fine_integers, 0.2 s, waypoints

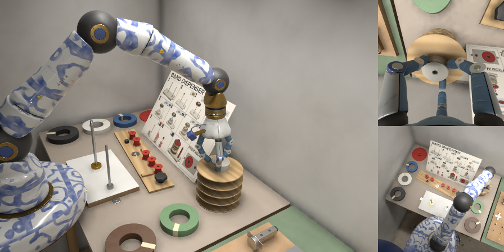R 586 -145 139, 4 -7 -100, 43 90 -5, 49, tips 0 -36 147, 19 11 143, -32 23 146. Base. Camera 55 -776 676, 50 74 -46, 84 -54 4
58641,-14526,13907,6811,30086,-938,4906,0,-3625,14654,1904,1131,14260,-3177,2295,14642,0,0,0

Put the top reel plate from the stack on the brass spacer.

58647,-14523,14287,6810,30093,-944,3433,0,-2481,14378,1855,1138,14306,-2153,892,14310,2,0,0
